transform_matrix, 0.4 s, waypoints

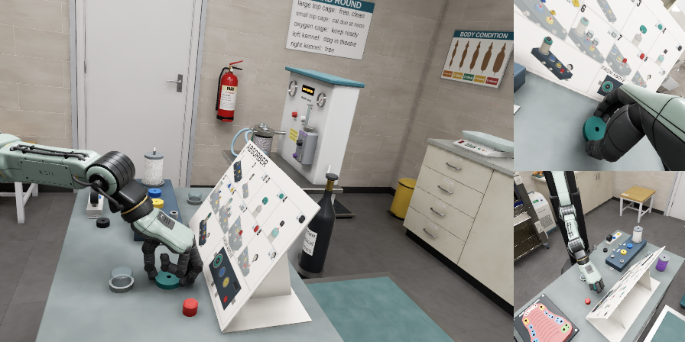R 728 84 19, 0 0 -100, 95 32 0, 48, tips 20 20 149, 31 88 150, 8 87 150, -13 48 77. Base. Camera 1038 -528 524, -23 92 -33, 95 29 15
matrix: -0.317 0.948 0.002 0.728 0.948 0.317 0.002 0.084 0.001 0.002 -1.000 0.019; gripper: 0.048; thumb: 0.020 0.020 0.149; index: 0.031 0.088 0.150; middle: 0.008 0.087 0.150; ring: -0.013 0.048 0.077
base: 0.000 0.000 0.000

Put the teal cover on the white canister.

matrix: -0.334 0.943 0.000 0.722 0.943 0.334 0.001 0.092 0.001 0.000 -1.000 0.039; gripper: 0.032; thumb: 0.022 0.047 0.144; index: 0.029 0.074 0.147; middle: 0.007 0.073 0.146; ring: -0.013 0.048 0.072
